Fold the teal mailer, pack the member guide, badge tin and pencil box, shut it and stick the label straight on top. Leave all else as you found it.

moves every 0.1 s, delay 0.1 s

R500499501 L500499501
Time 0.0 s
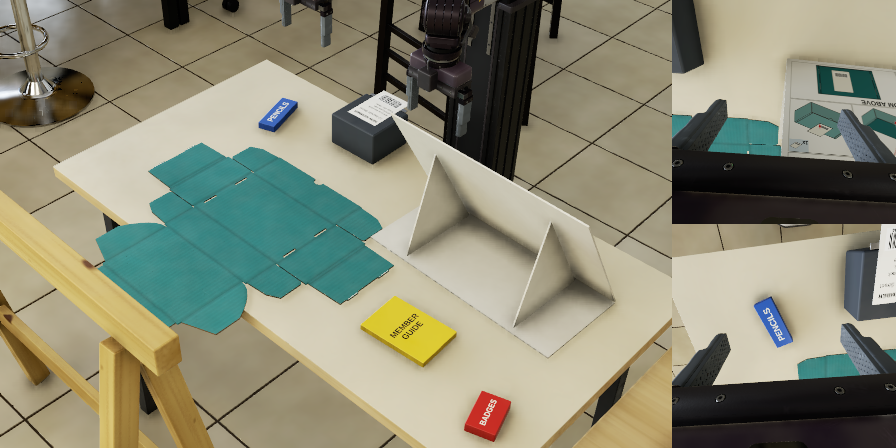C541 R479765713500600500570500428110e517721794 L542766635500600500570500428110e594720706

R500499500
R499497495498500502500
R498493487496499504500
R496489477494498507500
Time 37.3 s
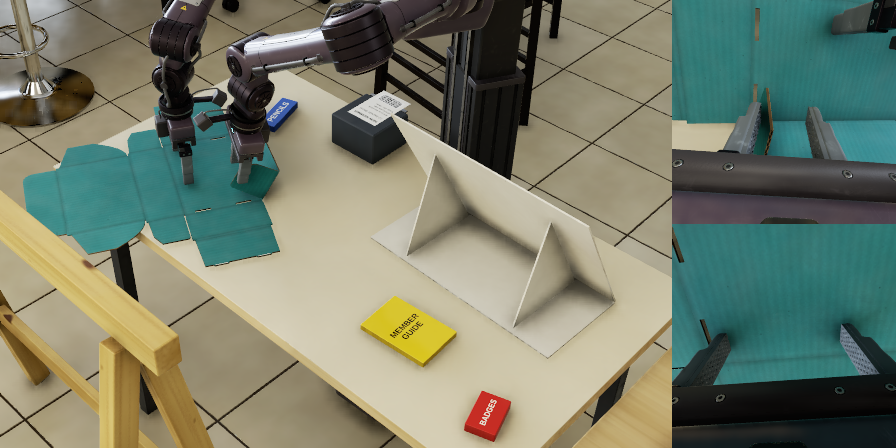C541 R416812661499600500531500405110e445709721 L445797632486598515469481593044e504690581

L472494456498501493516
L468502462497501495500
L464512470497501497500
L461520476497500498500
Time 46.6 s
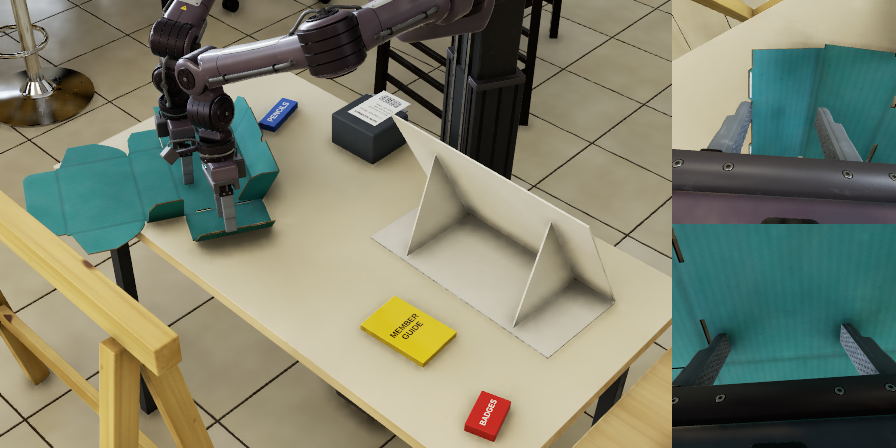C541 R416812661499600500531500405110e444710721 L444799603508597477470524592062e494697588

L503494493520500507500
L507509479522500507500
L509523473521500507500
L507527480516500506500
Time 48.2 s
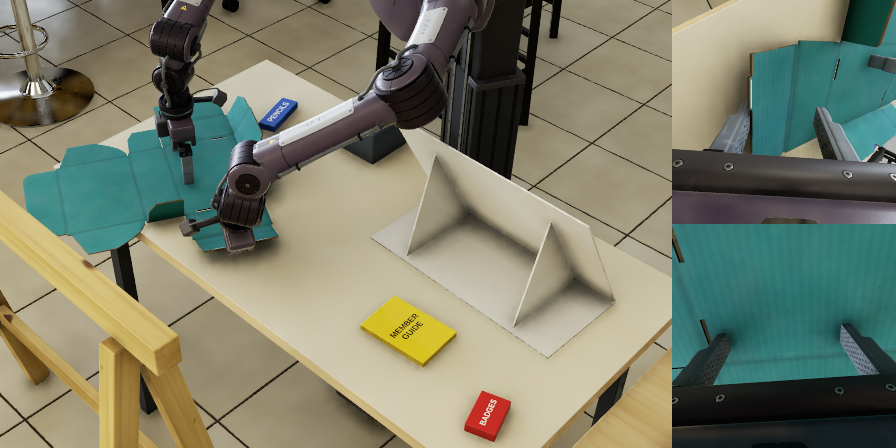C541 R416812661499600500531500405110e444710722 L445803599479573565477432569060e524709571

L499495503
L499498503501500500462
L500499502500500500500
hold
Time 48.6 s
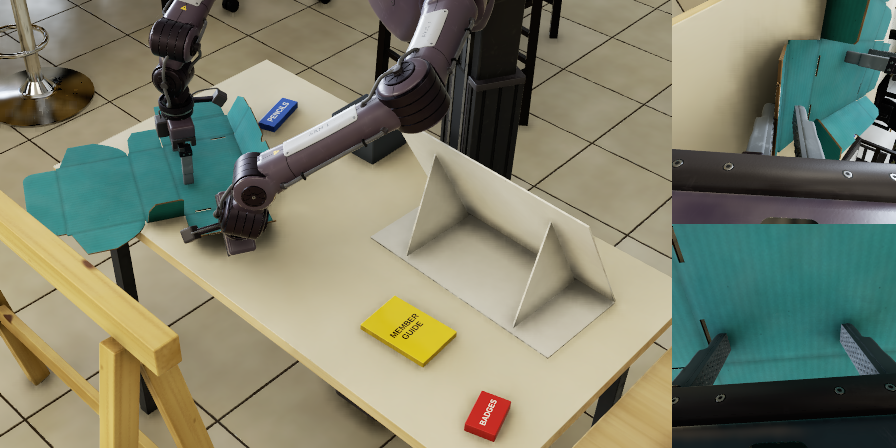C541 R416812661499600500531500405110e444710722 L445801600478569569479428566007e525710571

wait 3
L500499502
L499497503499500500500
L498494505497500499500
L497489508493500498500
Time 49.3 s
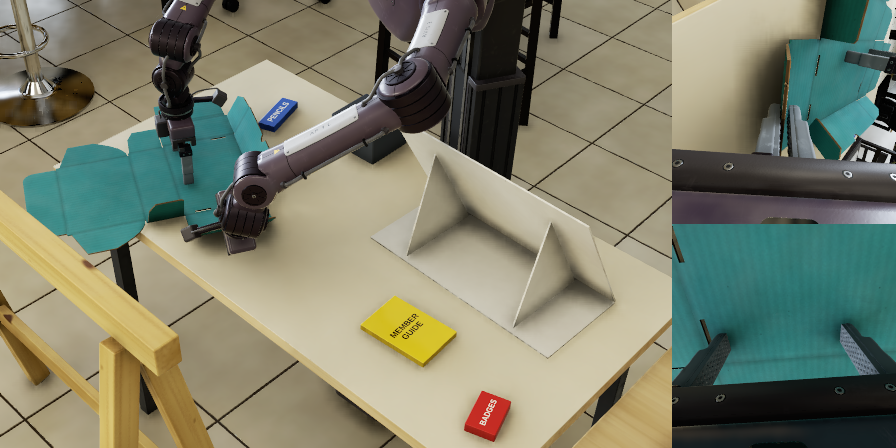C541 R416812661499600500531500405110e444710722 L445801600478570568478429567007e525709570

L495481515486500495500
L493473521479500493500e491475501
L491472527475500492497
L490476531475500492500
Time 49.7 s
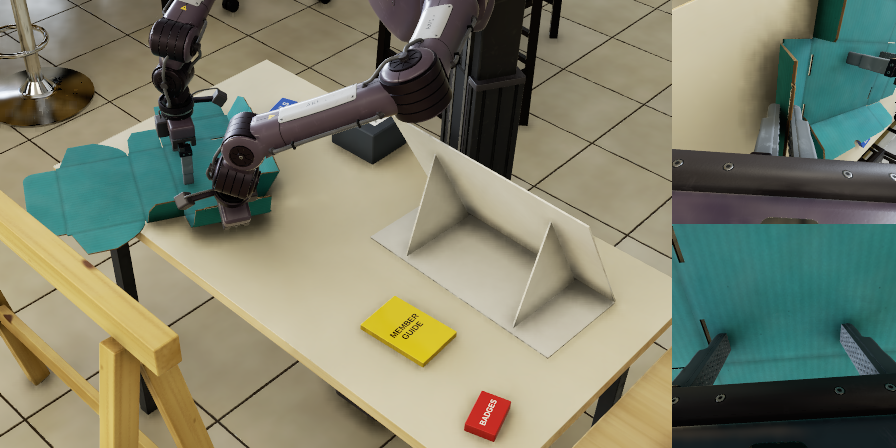C541 R416812661499600500531500405110e444710722 L443793605483583553474445579008e525703570

L490481532478500492500
L490486531480501493506
L490492530482501494500
L491498529485500495540e458487531
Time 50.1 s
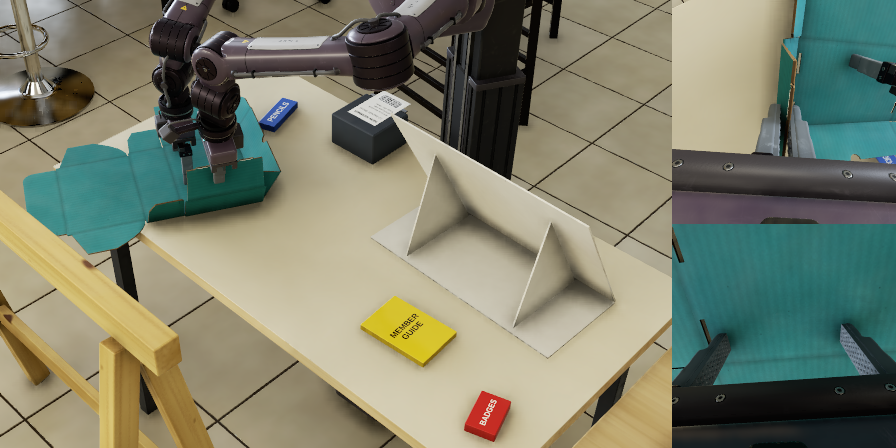C541 R416812661499600500531500405110e445710721 L439783619495599516470483594003e504692580

L493501522489500496540e467486529
L495500513492500498540e478489522
L499497503497500500540e492493509
R507513504 L502496496501500500540e503494498
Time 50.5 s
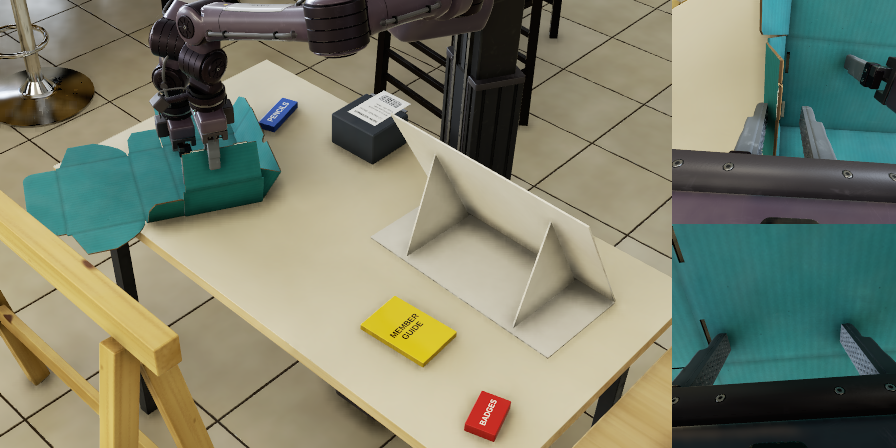C541 R416812661499600500531500405110e445710721 L436783626500600501469499595038e495688589

R506506504 L504495490504500501540e510497491
R504498504 L504491488504500501529e514496488
R502486506502500500500 L504482490
R501474510500500502460 L504474495500499500500
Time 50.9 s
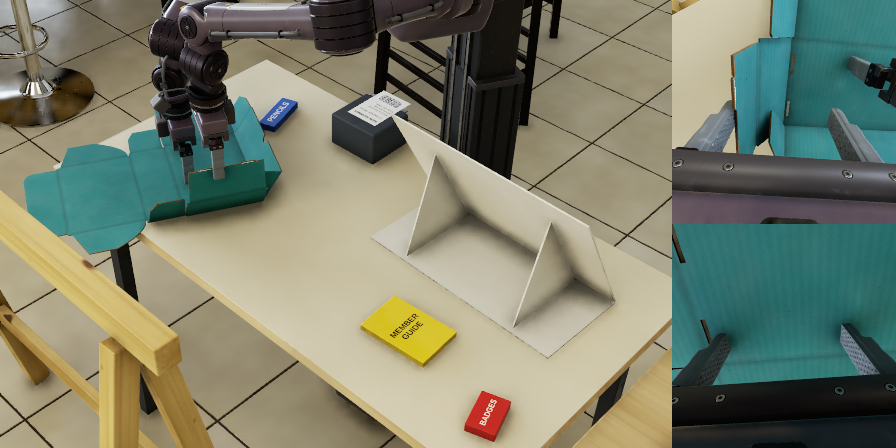C541 R416812661500600501531500405110e444709722 L437780622499600504469495595096e499686585

R505467523498500503460 L502474503499493500500e500484504
R511465535497500503460 L500481510498486499500e493484510
R515465541496500504460 L496491515498478498500e487493513
R517466544496500504460 L495499518499471498500e485496515
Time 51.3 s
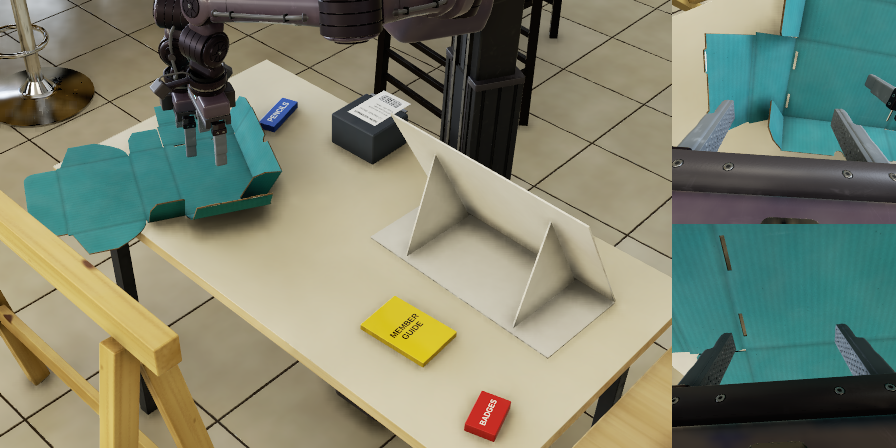C541 R419797672495600498531499405085e439699744 L437770623499600503455497589096e499679587

R518469544496500504467 L495503519500469499500e485499515
R519474543496500504500 L495503519499469500500
R523487540496500504500e511493550 L495505519499468499500e484504515
R526501537497500504500 L495509519500468499500e484502517
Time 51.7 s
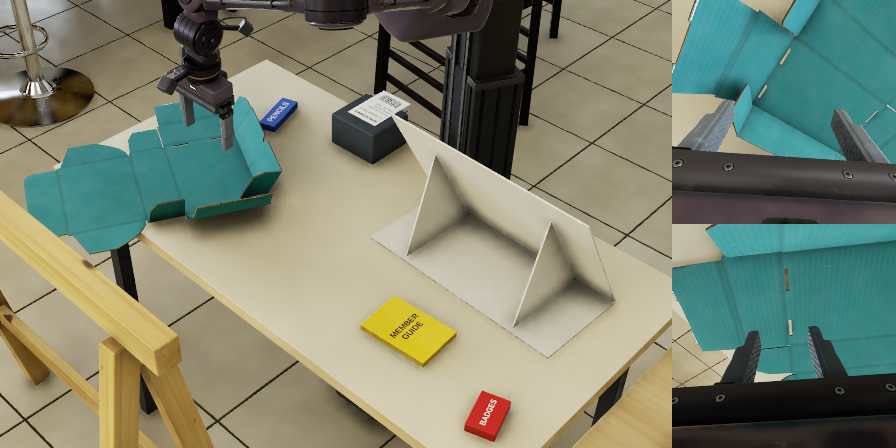C541 R427784691488599491531495405045e442693770 L435771632499600502419499559096e494679593

R528511535497500504500 L495519518500468499500
R529516533497500503500 L496530516499468499500
R528518532498501503500 L497537515499468499500
R527517530498501504500 L497539514500469500500
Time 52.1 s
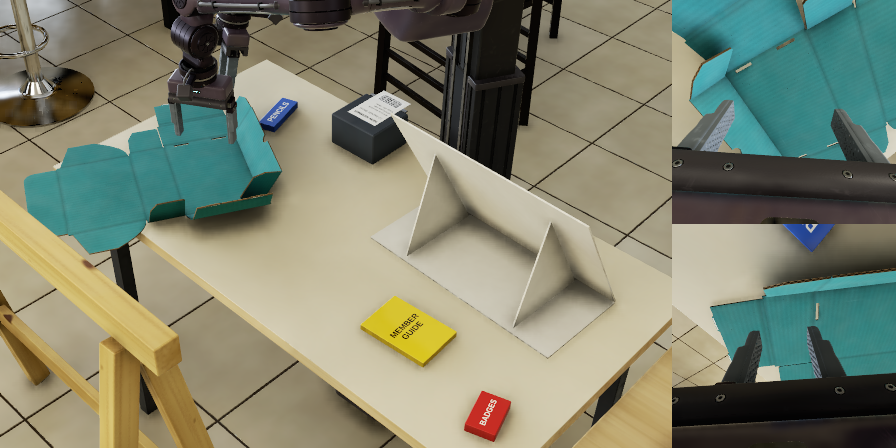C541 R439789706482597486531492405045e449697787 L432781639501600501401501514096e487687599

R522512523498500503500 L497541513500471500500
R515508515499500502500 L497541511500474500500
R508504507 L499541507500483500500
L500539502500493500500
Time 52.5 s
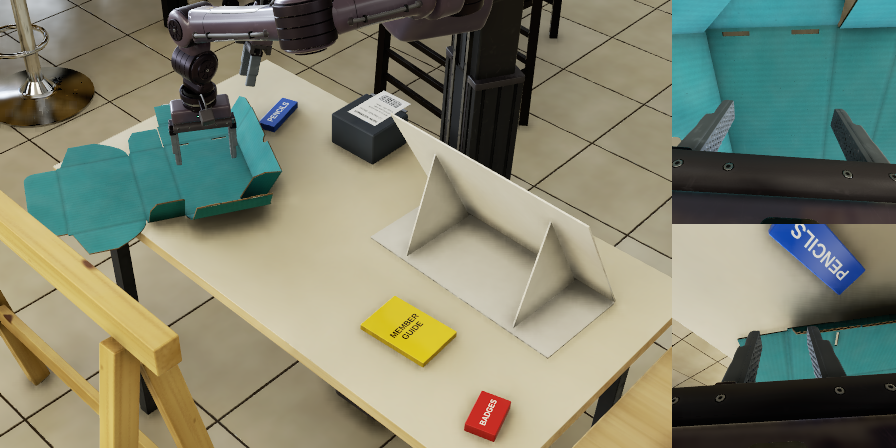C541 R447794716478596484531491405045e455700796 L431799645502600501404502472096e483700604

R500499499500500500500 L501531500500498500500
Re499498499 L501522500
L501515501
R502500500 L501511501
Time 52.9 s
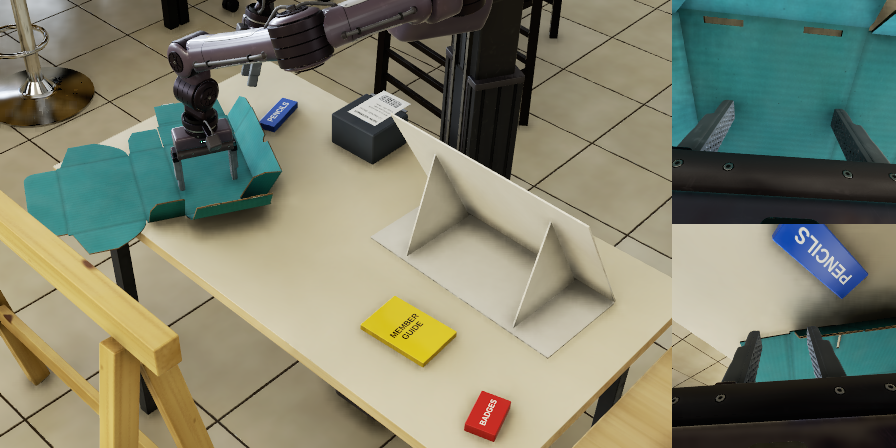C541 R447794716478596484531491405045e455700796 L430811645502600501405502469096e482706606

L501513501
L501514502
hold
hold
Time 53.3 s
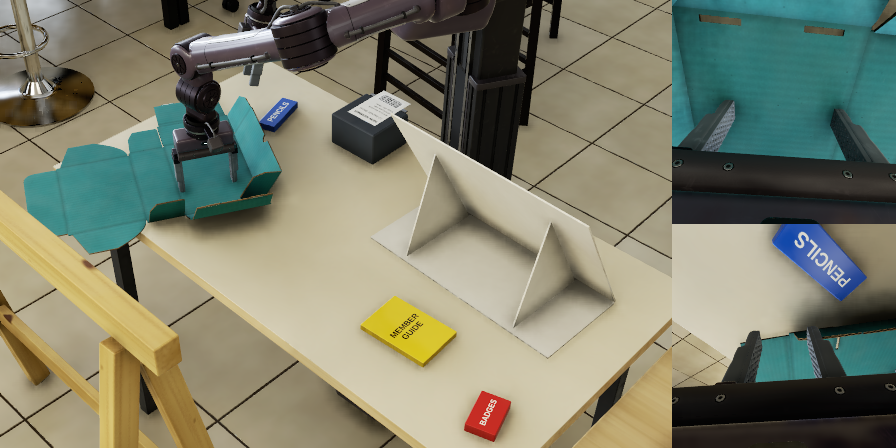C541 R448794716478596484531491405045e455700796 L430812646500600500405500468095e481707607

hold
hold
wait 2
R498500498
R497500498
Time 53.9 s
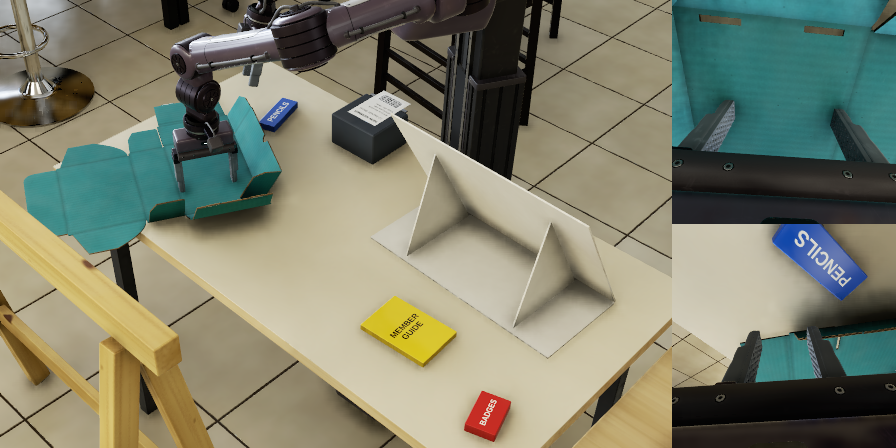C541 R447794716478596484531491405045e455700795 L430812646500600500405500468095e481707607

hold
hold
R499502499
R497509497
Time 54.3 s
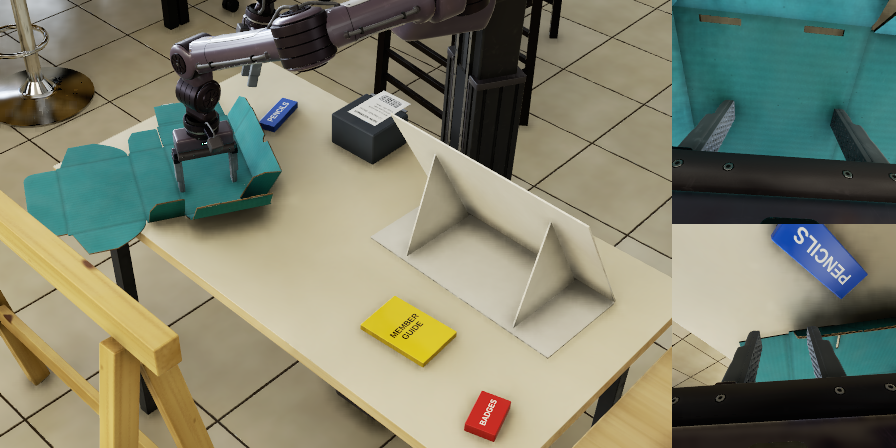C541 R447795715478596484531491405045e455700795 L430812646500600500405500468095e481707607

R495517493 L501514502
R491527489e489510484
R486532487499500500500e490512481
R478519487497500499500
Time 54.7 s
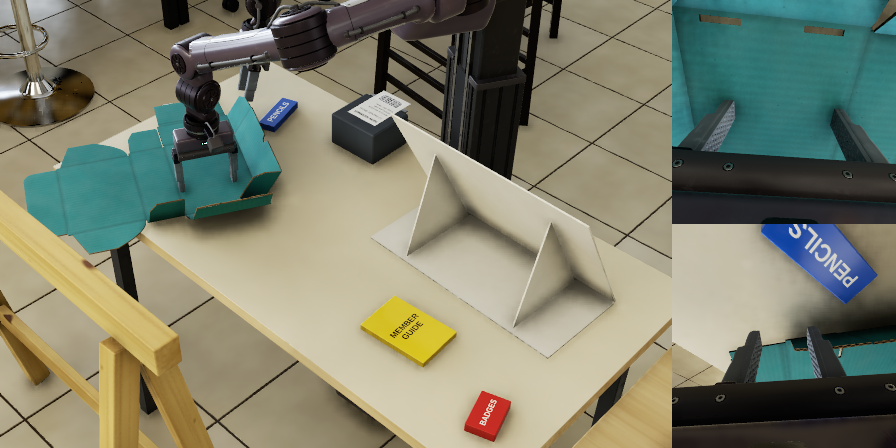C541 R443806711478596484531491405045e451704789 L430812646500600500405500468095e481707607

R472501487495500498500
R468495479496501498500
R473492470497501498500
R484493460496501498500e484498474
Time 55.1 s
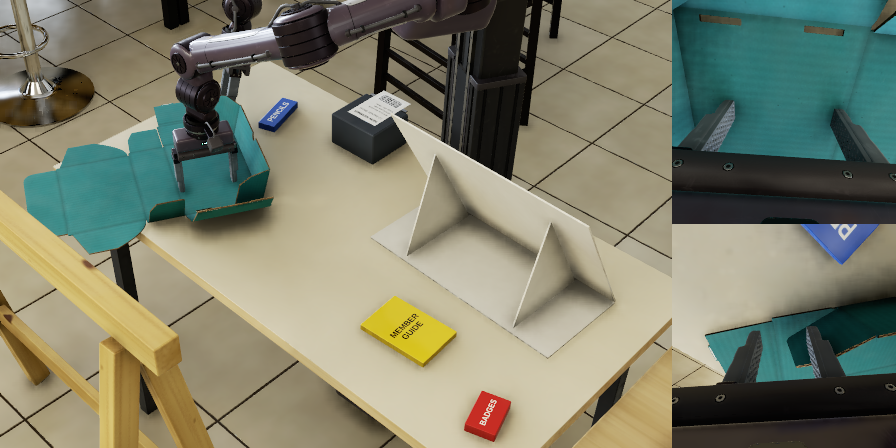C541 R432803703481595476531482407045e449704786 L430812645500600499405500468095e481707607

R498494458495500498500
R505497466496500499500
R508500477497500500500
R508502488498500500500
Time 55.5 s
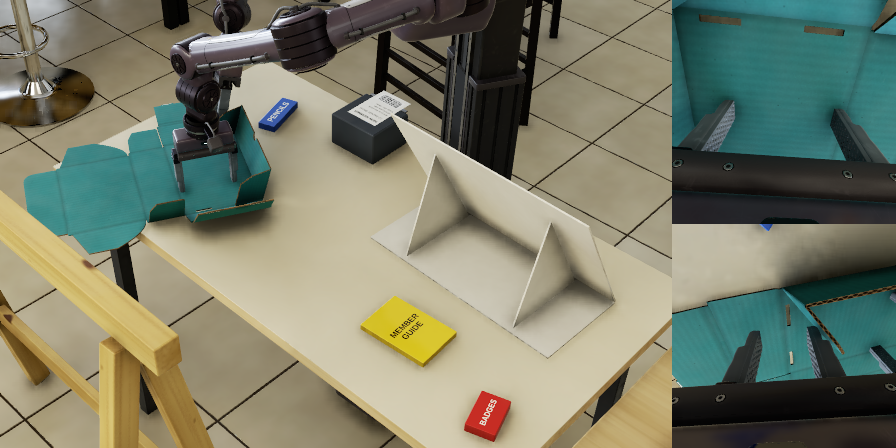C541 R433802688483594471531477408044e444705777 L430812645500600500405500468095e481707607

R504501495
R494499507502500497500
R483497517505499496500
R468495522505500501500e502490507
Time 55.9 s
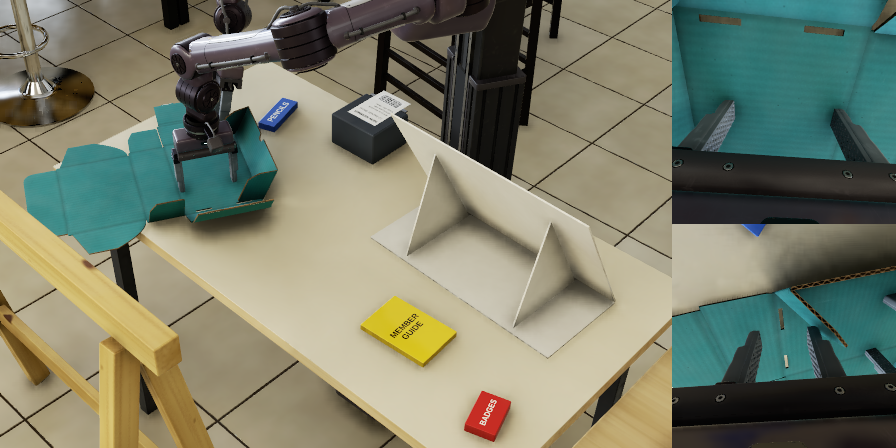C541 R431801691486595473530478407045e444704777 L430812646500600500405500468095e481707607

R456496521503501507516e502489507
R449499514502501510500
R447503504502502512500
R448508489502502511500
